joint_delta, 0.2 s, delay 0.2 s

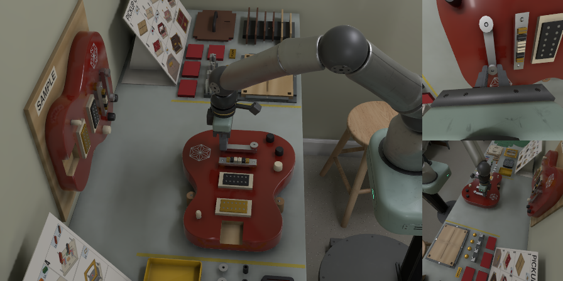R joints -32 43 -46 104 39 50 149, 551 -14 86, 0 0 -100, 4 100 0, 20. Torso joints 507. Base. Camera 461 1102 1207, 8 -70 -70, -100 -9 -2

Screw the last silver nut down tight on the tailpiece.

R471523453496537527690480 B500500500
